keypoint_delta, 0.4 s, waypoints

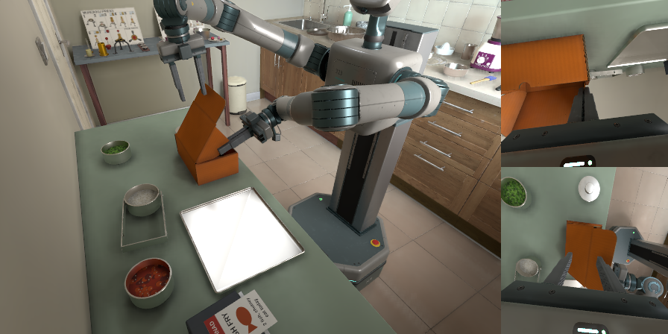R -186 354 876, 10 99 6, 89 -11 45, 61. L -98 508 785, -82 34 -47, 50 1 -87, 2. Base. Camera 1477, 0 60 80, 100 0 0

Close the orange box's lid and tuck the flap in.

R532539514503500498501499502 L500500500498501504502501496 B500500500
